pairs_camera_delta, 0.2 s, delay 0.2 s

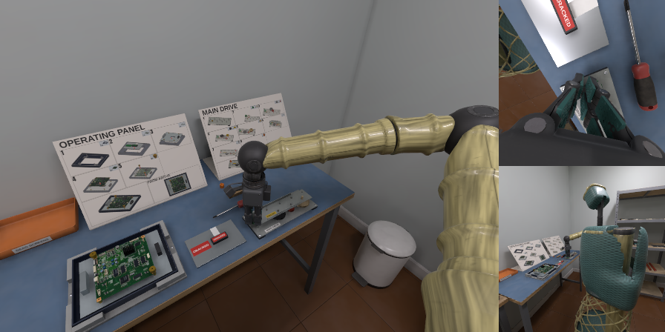R 13 166 717, 0 82 58, 13 -57 81, 8. Base. Head -20 35. Camera 605, 0 -81 -58

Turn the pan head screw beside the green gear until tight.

position x=+0 y=+2 z=-4 rotation rx=-0.1 ry=-14.3 rz=-10.1 grip=+15 | base forward=+0 left=+0 turn_left=+0.0
